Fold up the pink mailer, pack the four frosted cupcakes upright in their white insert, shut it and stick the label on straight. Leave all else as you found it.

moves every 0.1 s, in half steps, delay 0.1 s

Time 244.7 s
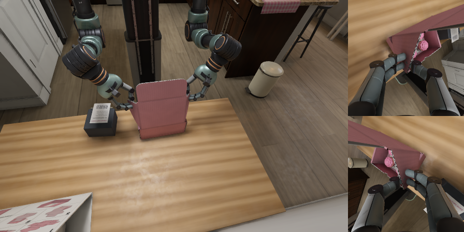C554 R463633360549587504434540437000t500490645i512506646m488508646e416606431 L524633374454587482413460528000t500508646i512492646m488490646e533606458

R517500511523532502500 L482502502521468510500
R517502511522532500500 L481502503521468510500
R517504511522532500500 L478504503521468510500
R518504510523532502500t500525485i500481491m500482491 L478504500521468510500
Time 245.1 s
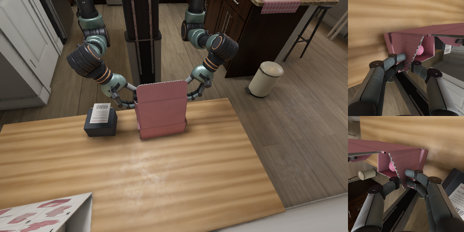C554 R467632362549587505419547464000t500489645i512506645m488507646e422606433 L520632374454587483412453497000t500508646i512492646m488491646e527606457

R519504511521530499500 L479506501518470510500
R516508513514526496500 L482508505513472508500
R510516519502518492500 L484516513498480508500
R503524529484508487500 L488526525480492506500
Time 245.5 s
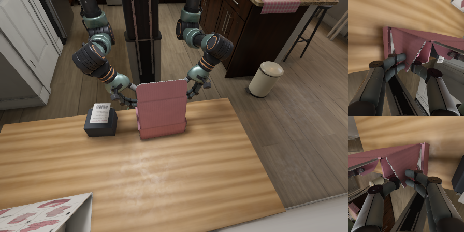C554 R469634364551586501415550484000t500489645i512506645m488506646e425605438 L516634375454586478416450477000t500509646i512492645m488492646e522605461

R497532535473500484500i500483493m500483492 L490532533468500502500
R495534537469496485500 L491534534464502500500
R495536532467494486500 L493536529466504499500
R496536527467490486500 L495536525465508497500
